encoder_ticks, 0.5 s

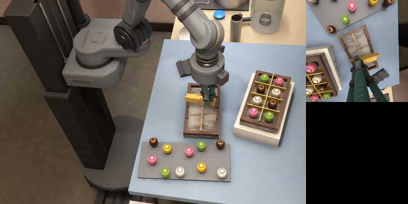R joints -4 34 14 114 -16 61 20, 485 -142 941, 0 0 -100, -92 -40 0, 8. Torso joints 704. Base. Camera 571 -888 1947, -21 57 -80, 97 19 -12
2003,2434,2206,3344,1865,2743,2272,8,704,0,0,2048

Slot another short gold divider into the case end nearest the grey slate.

2052,2410,2260,3313,1872,2711,2141,0,704,0,0,2048
